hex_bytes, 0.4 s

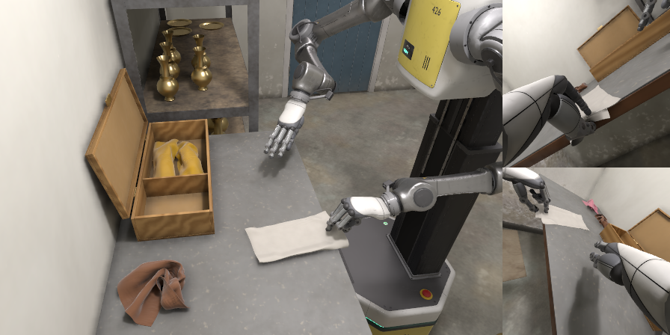R 129 674 983, -2 100 -4, -54 -4 -84, 39, tips 30 105 101, 29 155 105, 5 166 110, -19 156 105. L 221 732 671, -57 82 -10, 81 58 14, 8, tips 15 -30 134, 18 -61 136, 7 -47 80, -11 -43 71. Base. Camera 742, 0 61 79, 100 0 0

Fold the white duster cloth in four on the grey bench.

8008008008008008009F28008008008008008008008008008008008007FC835802800800800FFF80C7B68018088327FE800800800800800800800800800
